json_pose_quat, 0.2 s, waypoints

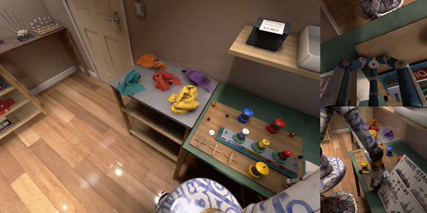R 380 -237 24, 0 0 -100, 79 61 0, 20, tips 0 -17 146, 16 9 145, -17 9 146. Base. Camera 4 192 682, 53 34 -78, 54 -84 0
{"arm": {"position": [0.380, -0.237, 0.024], "rotation": [0.001, -0.441, -0.898, 0.001], "gripper": 0.020, "thumb": [0.000, -0.017, 0.146], "index": [0.016, 0.009, 0.145], "middle": [-0.017, 0.009, 0.146]}, "base": [0.000, 0.000, 0.000]}

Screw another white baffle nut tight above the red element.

{"arm": {"position": [0.381, -0.237, 0.029], "rotation": [0.001, -0.437, -0.900, 0.001], "gripper": 0.006, "thumb": [0.000, -0.009, 0.141], "index": [0.005, 0.003, 0.140], "middle": [-0.004, 0.002, 0.139]}}
